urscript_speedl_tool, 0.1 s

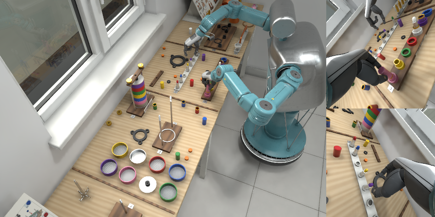R 117 1071 1352, 0 100 0, -98 0 -18, 25, tips 14 19 124, 15 75 126, 6 43 74. L 195 1089 1070, -1 100 1, 65 1 -76, 6, tips 14 -31 124, 16 -60 125, 7 -45 63. Base. Camera 1177, -4 76 64, 100 5 0

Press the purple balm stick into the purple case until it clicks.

speedl(in_tool([0.000, 0.000, 0.000, 0.00, 0.00, 0.00]), a=5) # right
rq_move(188) # right
set_thumb([0.000, 0.000, 0.000]) # right
set_index([0.000, 0.000, 0.000]) # right
set_middle([0.000, 0.000, 0.000]) # right
speedl(in_tool([-0.003, 0.000, 0.013, 0.00, 0.00, 0.00]), a=5) # left
rq_move(255) # left
set_thumb([0.007, -0.041, -0.032]) # left
set_index([0.011, 0.039, -0.037]) # left
set_middle([0.000, 0.000, 0.000]) # left
set_base([0.000, 0.000, 0.00])
